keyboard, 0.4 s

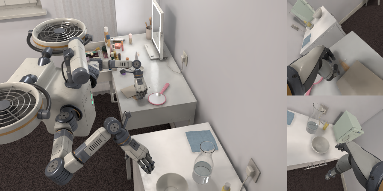R -28 1001 725, -1 100 0, 92 1 -40, 96, tips 15 -12 123, 21 106 124, 4 106 125, -13 107 122, -28 104 102. L -43 1242 1411, 0 100 0, -23 0 97, 6, tips 17 -32 106, 18 -62 107, 6 -44 74, -10 -40 66, -22 -39 60. Camera 1258, -1 65 76, 100 1 0

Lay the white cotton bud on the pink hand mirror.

L> f8 w1
